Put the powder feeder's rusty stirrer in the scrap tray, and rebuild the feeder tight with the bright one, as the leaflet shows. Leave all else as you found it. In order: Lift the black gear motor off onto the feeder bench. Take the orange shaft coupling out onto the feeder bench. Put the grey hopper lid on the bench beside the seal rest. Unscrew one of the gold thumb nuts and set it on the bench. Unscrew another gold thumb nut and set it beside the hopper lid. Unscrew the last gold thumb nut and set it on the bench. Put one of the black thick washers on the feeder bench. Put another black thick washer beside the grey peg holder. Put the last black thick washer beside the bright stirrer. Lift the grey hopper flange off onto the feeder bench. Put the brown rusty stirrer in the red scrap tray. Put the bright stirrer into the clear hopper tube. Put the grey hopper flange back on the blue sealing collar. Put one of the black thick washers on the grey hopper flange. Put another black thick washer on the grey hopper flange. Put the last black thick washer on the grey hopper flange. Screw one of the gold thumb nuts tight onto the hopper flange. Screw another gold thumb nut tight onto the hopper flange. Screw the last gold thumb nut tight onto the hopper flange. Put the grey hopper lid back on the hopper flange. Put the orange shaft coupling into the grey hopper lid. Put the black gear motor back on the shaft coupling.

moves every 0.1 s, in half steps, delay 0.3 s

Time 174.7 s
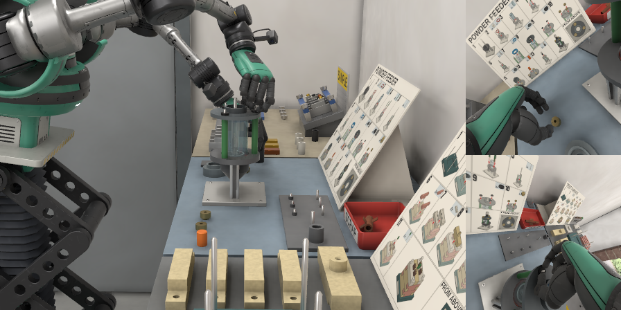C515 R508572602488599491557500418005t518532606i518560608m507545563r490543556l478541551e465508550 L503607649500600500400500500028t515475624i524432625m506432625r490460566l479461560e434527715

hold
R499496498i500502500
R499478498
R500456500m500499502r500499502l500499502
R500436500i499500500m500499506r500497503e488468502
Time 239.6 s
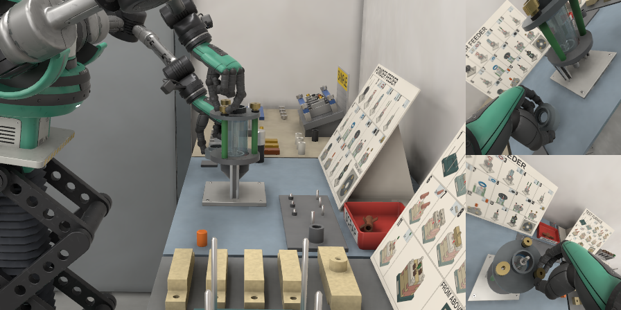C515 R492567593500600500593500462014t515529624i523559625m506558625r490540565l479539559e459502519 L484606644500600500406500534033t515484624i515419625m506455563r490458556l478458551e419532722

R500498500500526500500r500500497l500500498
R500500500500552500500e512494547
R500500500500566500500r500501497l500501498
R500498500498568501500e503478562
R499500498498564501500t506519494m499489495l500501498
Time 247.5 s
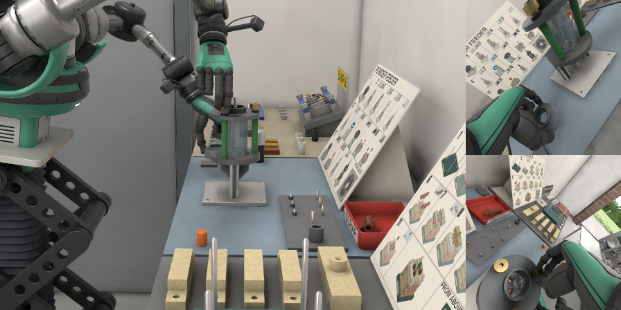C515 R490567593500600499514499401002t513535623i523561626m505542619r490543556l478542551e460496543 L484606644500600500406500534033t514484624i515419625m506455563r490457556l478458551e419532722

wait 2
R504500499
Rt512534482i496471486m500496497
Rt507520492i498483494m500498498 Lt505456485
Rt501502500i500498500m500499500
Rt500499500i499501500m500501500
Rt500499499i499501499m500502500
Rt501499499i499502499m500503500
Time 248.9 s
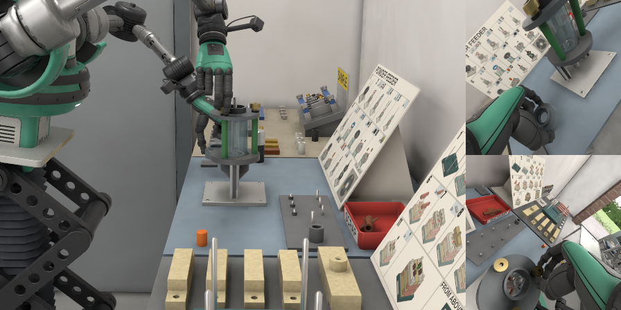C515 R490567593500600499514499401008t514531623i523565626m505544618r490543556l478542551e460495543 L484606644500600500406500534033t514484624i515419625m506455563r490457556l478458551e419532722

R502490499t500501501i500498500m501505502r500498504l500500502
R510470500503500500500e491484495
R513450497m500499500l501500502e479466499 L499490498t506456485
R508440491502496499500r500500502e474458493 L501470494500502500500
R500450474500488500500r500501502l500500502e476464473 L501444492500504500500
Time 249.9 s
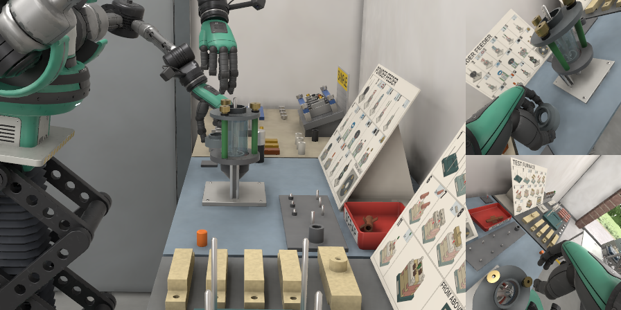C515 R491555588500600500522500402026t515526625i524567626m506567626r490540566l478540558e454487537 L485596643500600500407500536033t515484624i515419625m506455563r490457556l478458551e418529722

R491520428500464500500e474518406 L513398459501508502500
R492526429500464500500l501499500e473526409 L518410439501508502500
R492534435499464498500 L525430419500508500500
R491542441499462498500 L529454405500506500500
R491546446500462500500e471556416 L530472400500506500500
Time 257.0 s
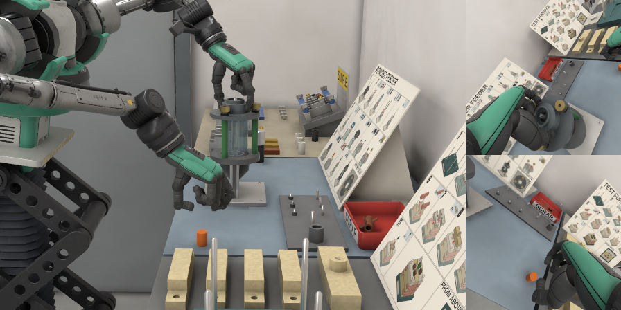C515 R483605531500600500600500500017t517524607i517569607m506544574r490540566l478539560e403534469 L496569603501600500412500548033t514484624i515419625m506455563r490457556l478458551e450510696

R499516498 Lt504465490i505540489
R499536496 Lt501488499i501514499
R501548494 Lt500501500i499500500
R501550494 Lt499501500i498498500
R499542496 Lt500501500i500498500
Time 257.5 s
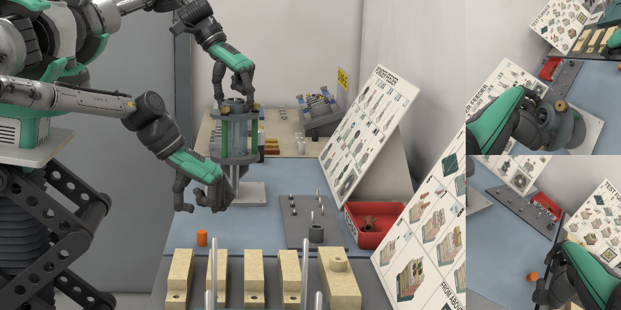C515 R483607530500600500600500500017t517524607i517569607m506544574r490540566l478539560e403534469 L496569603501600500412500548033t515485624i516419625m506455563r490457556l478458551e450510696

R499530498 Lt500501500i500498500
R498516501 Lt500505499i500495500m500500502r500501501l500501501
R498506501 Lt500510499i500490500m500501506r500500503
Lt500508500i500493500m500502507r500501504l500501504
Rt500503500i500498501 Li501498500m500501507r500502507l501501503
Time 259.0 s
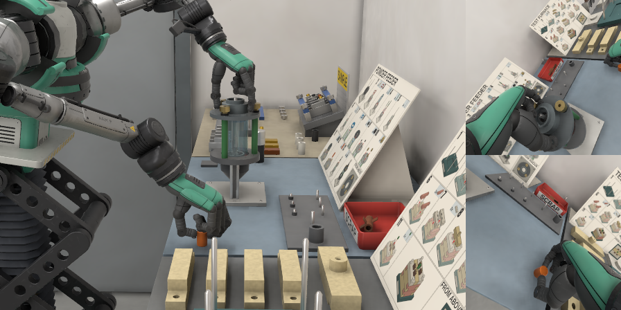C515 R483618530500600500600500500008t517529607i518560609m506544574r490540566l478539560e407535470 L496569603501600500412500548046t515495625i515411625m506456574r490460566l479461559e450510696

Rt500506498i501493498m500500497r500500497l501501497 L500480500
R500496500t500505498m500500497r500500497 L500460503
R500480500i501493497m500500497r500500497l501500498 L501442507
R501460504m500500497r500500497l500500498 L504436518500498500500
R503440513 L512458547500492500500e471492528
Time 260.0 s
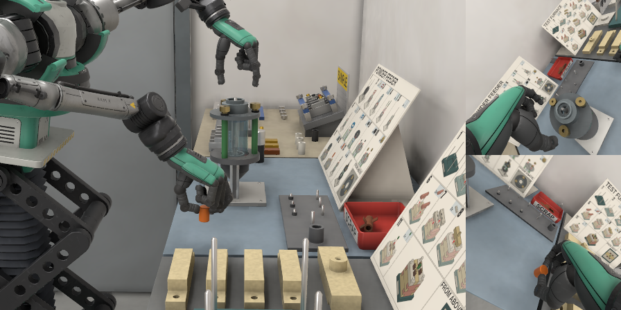C515 R484604532500600500600500499006t518532606i518561609m506544566r490541558l479540553e405534469 L499557615501600500409501542046t515495625i515411625m506456574r490460566l479461559e444508702

R512410557 L524526604500480500500
R505406557 L521538601500480500500
R496410559i502492496r500501499l500501499 L520550596500480500500
R493414562 L521560591500480500500
R500422571e562446540 L520570583500482500500
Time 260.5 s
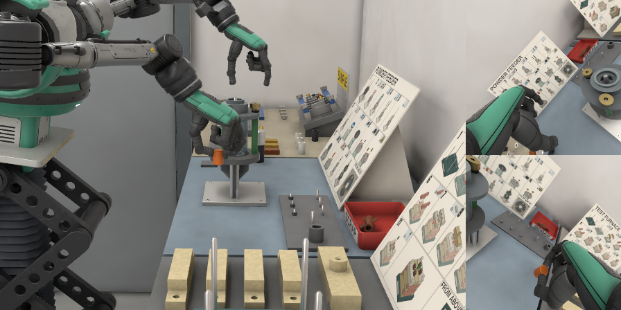C515 R490581546500600500600500500006t518532606i518561609m506545563r490542557l478541552e419527472 L506562642500600500403500526046t515495625i515411625m506456574r490460566l479461559e430516715

R511432581e574440558 L518574578503482500500
R518450590498498501500e580448569 L514574573502482499500
R520464599e579456577 L515568567500482500500
R521476603e575460588 L511556553500486500500
R521484603e568468592 L509538537500492500500
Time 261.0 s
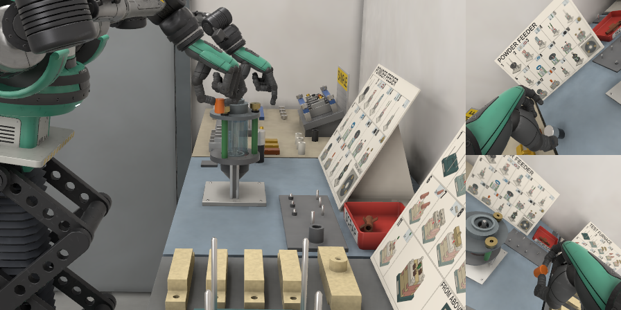C515 R490561565500600500600500500006t518532606i519561609m506545563r490542556l478542551e434515482 L510579664500600500400500509046t515495625i515411625m506456574r490460566l479461559e421524721

R520488602e559478591 L502518519502496499500
R517490596e548480590
R514498578
R511506555
R506522531 L500500500
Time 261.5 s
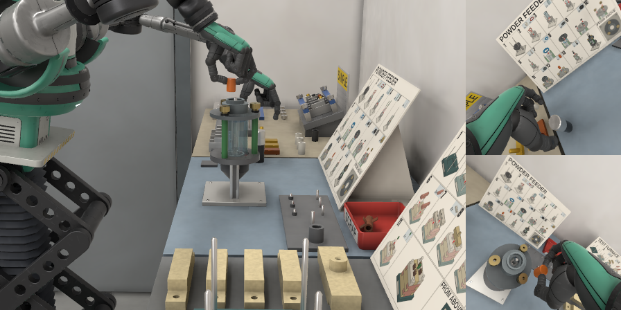C515 R496555591499600499600501500006t518532606i519561609m506545563r490542556l478542551e453506504 L512590675500600500400500501046t515495625i515411625m506456574r490460566l479461559e419528722

R503528513
R501520504
R500508500
hold
hold
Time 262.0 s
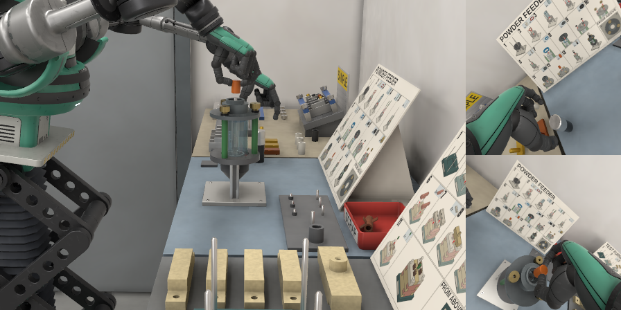C515 R498559602500600499600500500006t518532606i519561609m506545563r490542556l478542551e460505517 L513590675500600500400500500046t515495625i515411625m506456574r490460566l479461559e419527722

hold
Lt500502500i501497501m500501505
Lt500507500i504492501m499496523
Lt500513500i506487500m499477542
Lt500515499i507487499m500445544
Lt500510498i505492498m501444527
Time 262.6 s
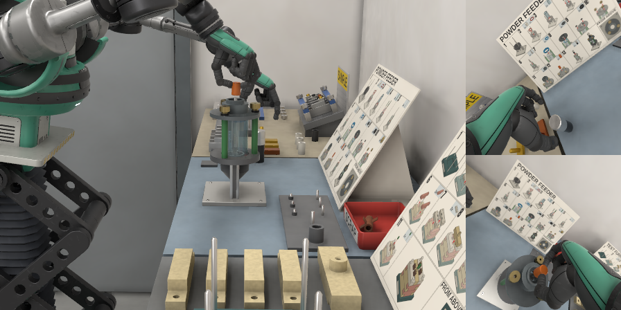C515 R498560602500600500600500500006t518532606i519561609m506545563r490542556l478542551e460506517 L513590675500600500400500500048t515496625i515409626m506457577r490460566l479461559e419527722

Lm501464507
Lm501484499
hold
Lt500498500i501498499m500501500
R499502498502500499500 Lt500490501i501503499m500509500
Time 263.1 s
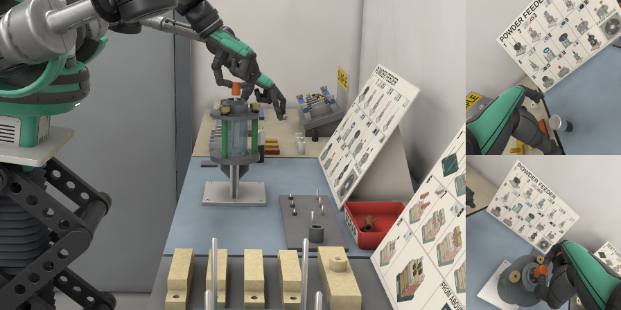C515 R498560602500600500600500500006t518532606i519561609m506545563r490542556l478542551e460506517 L513590675500600500400500500096t515512623i523398626m506398625r490460566l479461559e419527722

R496506495503500495500 Lt500484501i501508499m500513500
R496510495503500495500 Lt500485501i500508499m500513500
R498510497 Lt500487500i500510499m500512500
R499508498 Lt500486500i500513500m500512500
R500504500 Lt500493500i500513500m500512500
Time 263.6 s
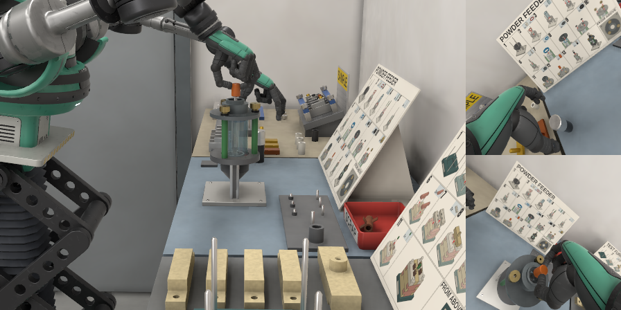C515 R497561602502600501600498501006t518532606i519561609m506545563r490542556l478542551e460506516 L513590675500600500400500500079t515500624i524405625m506405625r490460566l479461559e419527722

Lt500495500i500507500m500505500
Lt500497500i500505500m500505500
Li500504500m500503500
R500502500 Lt500501500i500500501m500500501
R500510500 Lt500496500i500502500m500502500r500500499
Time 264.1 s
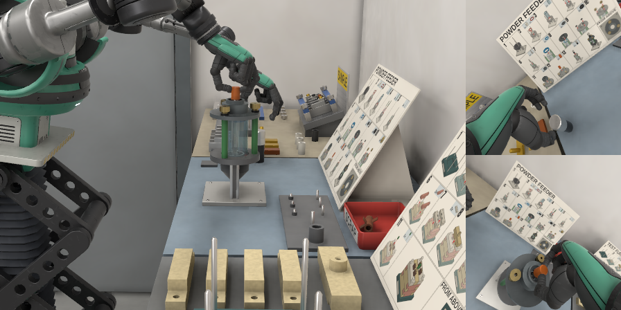C515 R497562601503600501600497501006t518532606i519561609m506545563r490542556l478542551e460507515 L513590675500600500400500500050t515486624i524421625m506421625r490460566l479461559e419527722

R498518501 Lt500498500m500501500r499500500
R497520500 Lt500496499m500503499r500500499
R499514498 Lt499500500m500501500r500500501
R500506500 Lt500501500
R500502500 Lm500499500
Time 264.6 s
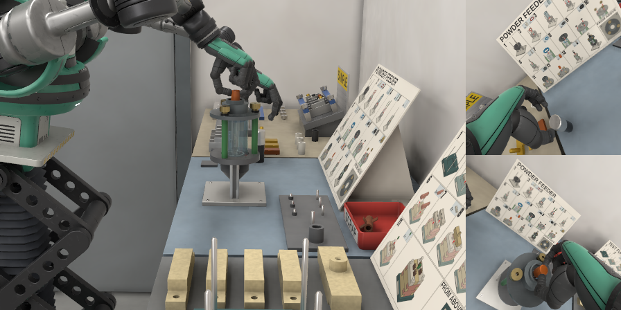C515 R497565601503600501600497501006t518532606i519561609m506545563r490542556l478542551e460508515 L513590675500600500400500500043t515482624i524424625m506424625r490460566l478461559e419527722

hold
hold
Rt500502499i501494497 L499520498
Rt500501500i500499500 L499540498
Rt500499500i500501500 L499556498
Rt500498500i500502500 L499558498
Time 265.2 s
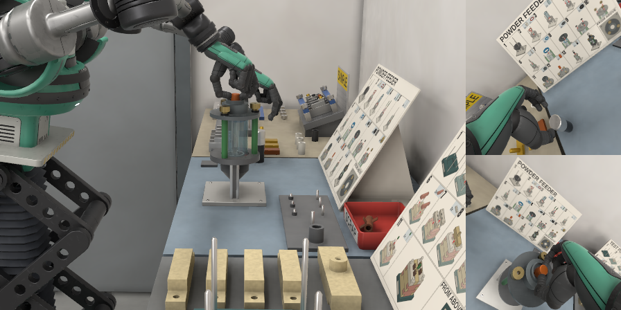C515 R497566601503600502600497501006t518532606i519561609m506545563r490542556l478542551e460509515 L513590675500600500400500500043t515483624i524424625m506424625r490460567l478461559e419527722

Rt500498500i500502500 L497550500
R500498500t500497500i500503500 L497536500t500497500i500502500m500502500
R500480500t499493500i499508500m500499503r500499502l500499501e494484499 L500518500499500498500t500495500i500504500m500505500
R500460500i498508500m500499507r500497503l501497503 L500506500i500504500
R499442496t499498500i498504500m500498507r500499506l500499504 Lt500496500i500504500m500505500
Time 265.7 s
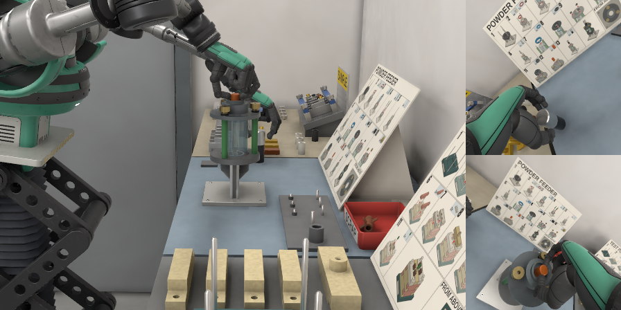C515 R497566601503600502600497501009t518529607i519562608m506545563r490542556l478542551e460509515 L512603675500600500400500500043t515483624i524425625m506424625r490460567l478461559e421530721

R499438486t500499500i499502500m500499507r500499504l501499503 Lt500497500i500504500m500505500
R496454457t499495500i499506499m500500505r500500503l501499505 Lt500497500i500504500
R494480428t499490502i499509501r500500502 Lt500496500i500504500m500505500
R491500405i499508501r500500502l500500504e453512415 Lt500501500i500504500m500499500
R489506396500500503500m500500501r500500502l500500502e444518410 Lt500494499i500502500m500503499r500500499e503494500
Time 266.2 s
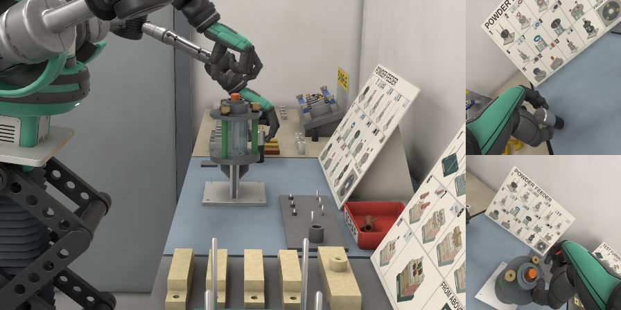C515 R497554599503600501600497501018t517523607i517570608m506543571r490540561l478540555e458505514 L512605675500600500400500500031t515477624i524431625m506431625r490460567l478461559e421531721

R488508395r500500502e436524413 Lt501479494i499508498m500510496r500500497l500500498
R489508396r500500502 Lt503471490i498512496m500514494l501500497
R489508396498500501500 Lt502473491r500500497
R488508395r500500501 L499496498i498513496m499515494r500500497l501499498
R489508393 L499478498r500500497l501500498
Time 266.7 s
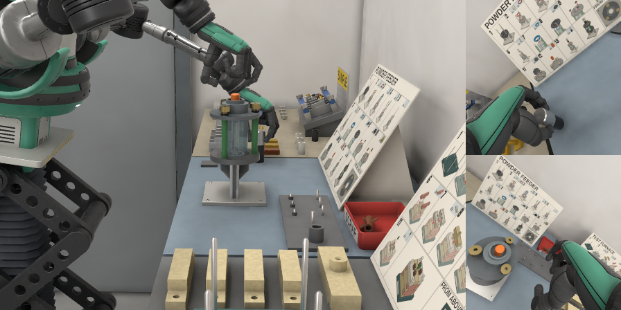C515 R495555575502600502600498500032t516514609i516579609m506543574r490540565l479539559e445508493 L512605675500600500400500500027t515475624i524433625m506432625r490460565l478461558e421530721

R491508395498502501500 L500456497m499515495r500500497l500500498
R490508401 L497436490r500500497l500500498
R489506409497500502500 L495422481t503472490i498513496m500515494l500500498
R491506428 L493410465t503468488i498515495m500517493r500499497l500499498
R494504451 L491404453t504465486i498517494m499519492l500499498
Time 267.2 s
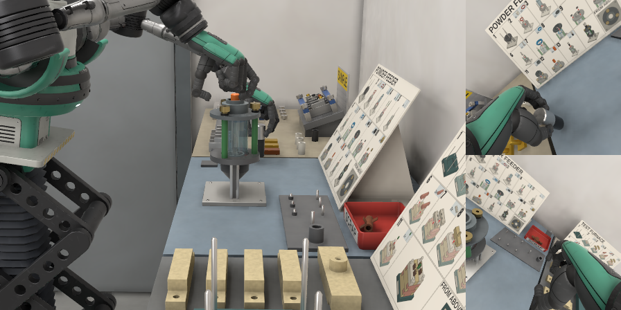C515 R492557547501600501600499500032t516514609i516579609m506543574r490540566l479539559e424519475 L512599674500600500400500500026t515474624i524434625m506433625r490460560l479460555e420529721

R499502476 L489404447t504463484i497518493m499520491
L489404447i497518494r500499499l500499499e523468490
L489404447l500499499e525462483
L489402445500498500500e528460483
R499500498 L487408442r499499499e531458478
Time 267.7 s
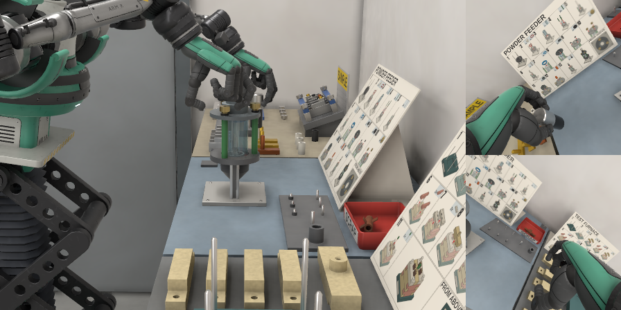C515 R490558534500600500600500500032t516514609i516579609m506543574r490540566l479539559e410526470 L510576664501600500400501500025t516474624i524434625m506433625r490459557l478459552e421525721

L487408436
L484422426
L481436415
L480458404
L478474398e551456445
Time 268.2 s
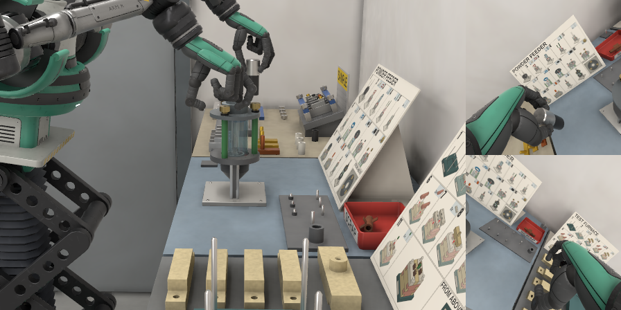C515 R490558534500600500600500500032t516514609i516579609m506543574r490540566l479539559e410526470 L507552649501600500400501499025t516474624i524434625m507433625r490458556l478458551e428514716

L477488393e551456436
L477494393e549460433
L476496396e548468431
L478500405e541472432
L482498425e529478444
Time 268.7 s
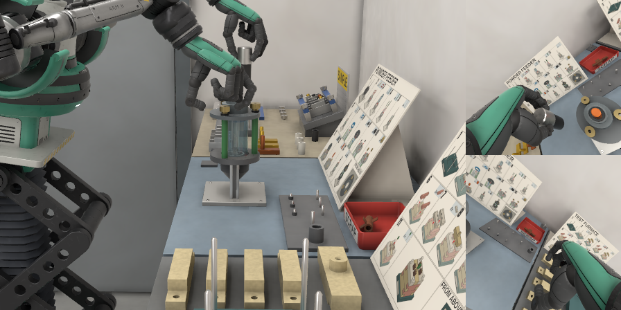C515 R490558534500600500600500500032t516514609i516579609m506543574r490540566l479539559e410526470 L501544623500600500400500499025t516474624i524434625m507433625r490458556l478458551e441503703

L487498449e519486462
L493496475497502500500
hold
L498500501
hold
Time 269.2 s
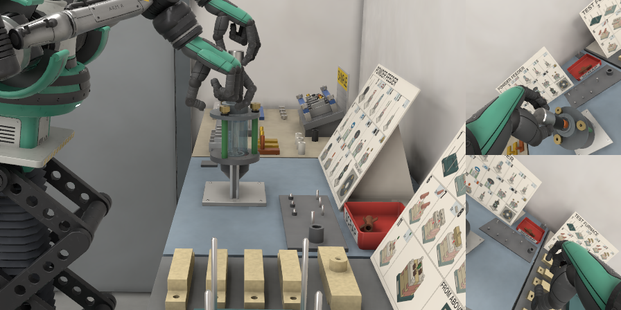C515 R491558533500600500600500500032t516514609i516579609m506543574r490540566l479539559e410526470 L497544604500600500400500500025t516474624i524434625m507433625r490458556l478458551e450497687

hold
L499504498503500500500
L498508497504500499500
L498514497
L499516498
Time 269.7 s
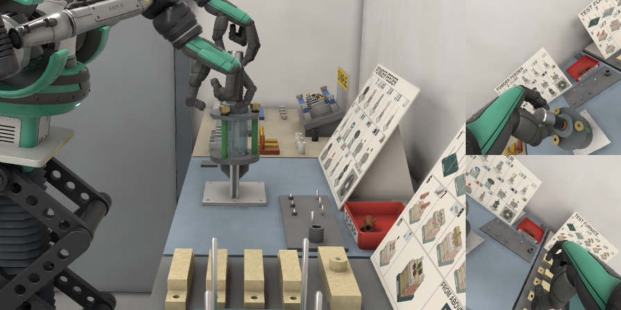C515 R490558534500600500600500500032t516514609i516579609m506543574r490540566l479539559e410526470 L497544603500600500400500500025t516474624i524434625m507433625r490458556l478458551e450497687

L500518500
L500514500
L500508500
hold
L497500500
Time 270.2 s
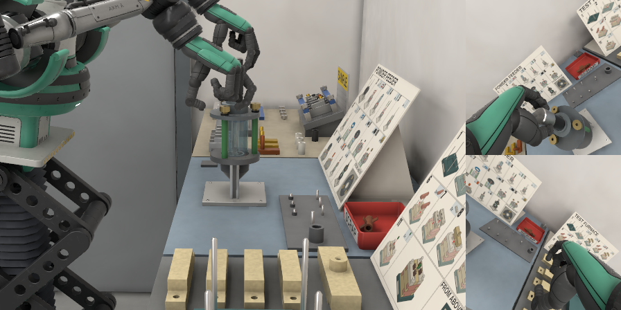C515 R490558534500600500600500500032t516514609i516579609m506543574r490540566l479539559e410526470 L497549603500600501400500500025t516474624i524434625m507433625r490458556l478458551e451497686

hold
hold
L500504500
L500510500
L498514501
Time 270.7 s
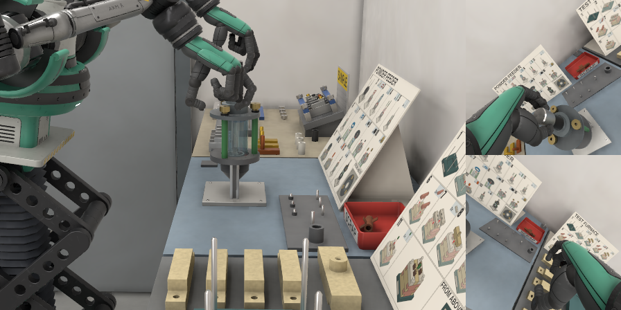C515 R490558534500600500600500500032t516514609i516579609m506543574r490540566l479539559e410526470 L496550603500600501400500500025t516474624i524434625m507433625r490458556l478458551e452498686

L498516501
L500520500
L500524500
L500526500
L498522501
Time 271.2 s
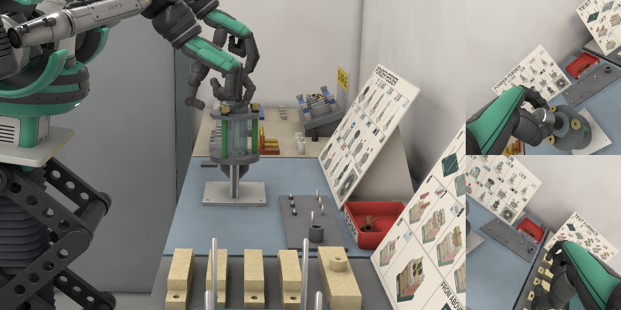C515 R490558534500600500600500500032t516514609i516579609m506543574r490540566l479539559e410526470 L496551603501600501400501500025t516473624i524434625m507433625r490458556l478458551e452499686

L498510501
L500498500e498494497
L500498500501500502500e496490495
Le499496498
L497498500
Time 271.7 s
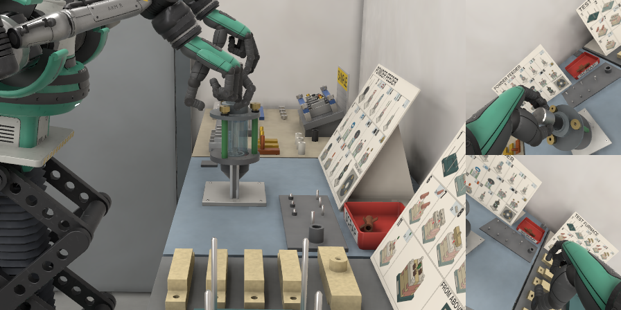C515 R490558534500600500600500500032t516514609i516579609m506543574r490540566l479539559e410526470 L496551603501600501400501500025t516473624i524434625m507432625r490458556l478458551e452499686

hold
Lt503472490i498514496m499515495r500499500
Lt501490498i499505499m500505499
Lt500501500i500499500m500499500r500501500
L499500498t500501500i500499500r500501500
Lt500501500i500499500m500499500
Lt500502500i500498500m500498500
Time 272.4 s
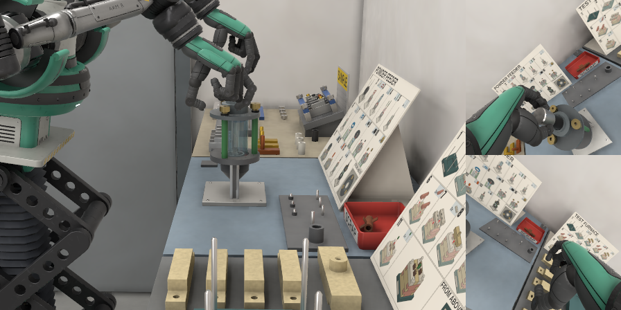C515 R490558534500600500600500500032t516514609i516579609m506543574r490540566l479539559e410526470 L496551603501600502400501500027t516474624i525433625m507431626r490457556l478458551e452498686

Lt500506500i500495500m500495500r500500501l500501501
Lt500507500i499492500m500492499r500502503
Li499495500m500495499r500501506l501502505
Lt500502500m500499500l501501503
L501496502r500500503l501501506
L500478500m500502500r500500502
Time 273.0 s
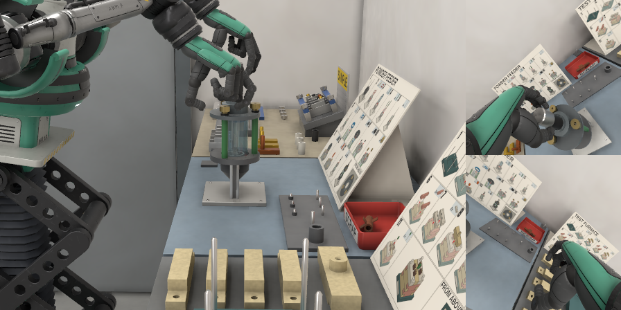C515 R490558534500600500600500500032t516514609i516579609m506543574r490540566l479539559e410526470 L496551603501600502400501500039t515480624i525427626m507425626r490459557l478459552e452498685

L498456501t500503500i500497500m500498500r500500502l500501504
L497438505i500496500m500497500r500500502
L494432518r500500502
L481448551r500500502e464490541
L469474583t500501500e449506571
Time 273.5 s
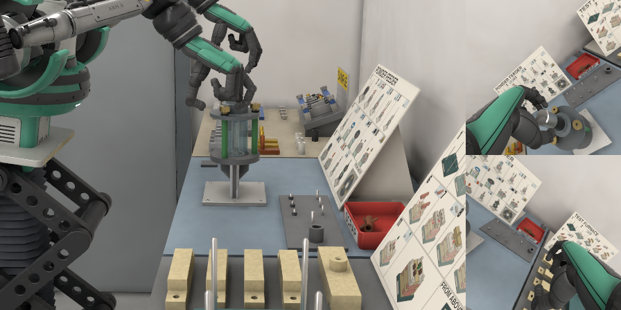C515 R490558534500600500600500500032t516514609i516579609m506543574r490540566l479539559e410526470 L496547603501600502400501500044t515483624i524424626m507424625r490460563l479461559e451497685

L462490604e437524591
L459494609498500501500e430536592
L459496606e425544585
L463496598e426548574
L471498576e438540554
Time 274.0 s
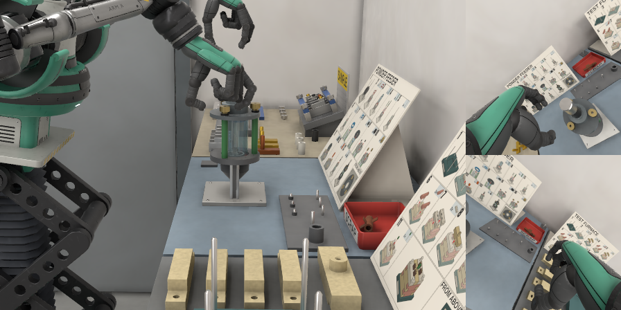C515 R490558534500600500600500500032t516514609i516579609m506543574r490540566l479539559e410526470 L491536618501600501400501500049t515485624i524421626m507421625r490460566l478461560e441497699

L479498555500498503500
L490500529
hold
L500500500
hold
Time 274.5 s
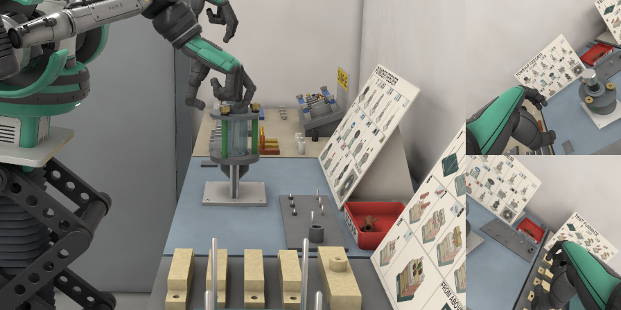C515 R490558534500600500600500500032t516514609i516579609m506543574r490540566l479539559e410526470 L482535640500600500400500500050t515486624i524421626m507421625r490460566l478461560e424507716

hold
hold
hold
hold
hold
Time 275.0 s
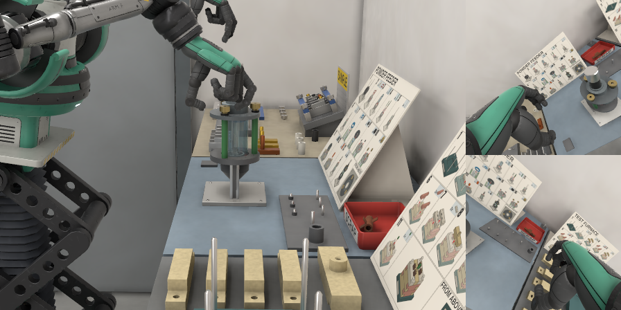C515 R490558534500600500600500500032t516514609i516579609m506543574r490540566l479539559e410526470 L482535641500600500400500500050t515486624i524421626m507421625r490460566l478461560e423508716

hold
hold
hold
hold
hold
